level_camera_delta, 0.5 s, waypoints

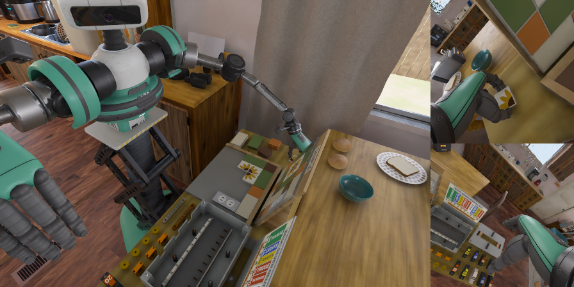R -218 265 163, 0 100 -1, 85 0 -53, 96, tips 15 -12 123, 21 106 124, 4 106 125, -13 107 122, -28 104 102. L 399 742 741, 0 100 1, -67 0 74, 47, tips 15 -16 124, 24 -78 125, 7 -78 125, -10 -40 64, -21 -40 57. Base. Camera 1556, 1 66 75, 100 -2 0

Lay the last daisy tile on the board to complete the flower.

R500500500501500500500 L441463507501515500485t501487498i499507499m499507498r500500496l500499497 B500500500
